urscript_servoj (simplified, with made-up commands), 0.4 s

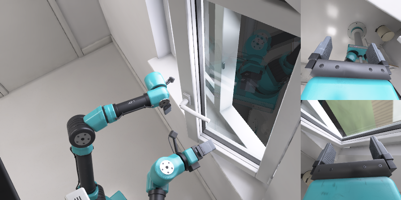R joints -46 -1 107 -79 55 6, 495 -107 1483, 93 -8 -35, 31 -36 88, 94. L joints -16 16 85 -19 85 19, 564 277 1253, 0 0 -100, 0 -100 0, 94. Camera 179 -477 2686, 22 48 -85, 77 -62 -15
right: servoj([-0.8089, -0.0136, 1.8739, -1.3870, 0.9673, 0.1102])
right: rq_move(0)
left: servoj([-0.2762, 0.2838, 1.4823, -0.3370, 1.4792, 0.3247])
left: rq_move(0)

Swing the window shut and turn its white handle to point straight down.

right: servoj([-0.7721, -0.0380, 1.8590, -1.7128, 0.6322, -0.0029])
left: servoj([-0.2452, 0.2678, 1.4873, -0.3406, 1.4797, 0.2919])
